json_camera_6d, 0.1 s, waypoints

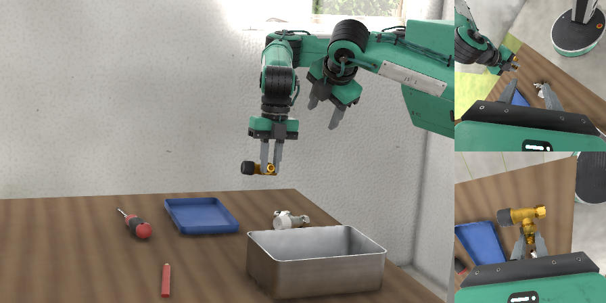R 102 39 1817, -8 98 18, 95 2 31, 20. L 206 -81 1621, -13 61 78, 62 66 -42, 56. Camera 558, 6 -97 -24
{"right": {"position": [0.102, 0.039, 1.817], "rotation": [-0.302, -0.199, 0.932, 0.950, 0.021, 0.312], "gripper": 0.020}, "left": {"position": [0.206, -0.081, 1.621], "rotation": [0.774, -0.426, 0.469, 0.619, 0.664, -0.419], "gripper": 0.056}}

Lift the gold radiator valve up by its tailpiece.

{"right": {"position": [0.130, 0.029, 1.804], "rotation": [-0.577, -0.082, 0.813, 0.808, 0.086, 0.583], "gripper": 0.000}, "left": {"position": [0.202, -0.069, 1.636], "rotation": [0.778, -0.423, 0.465, 0.614, 0.667, -0.422], "gripper": 0.056}}
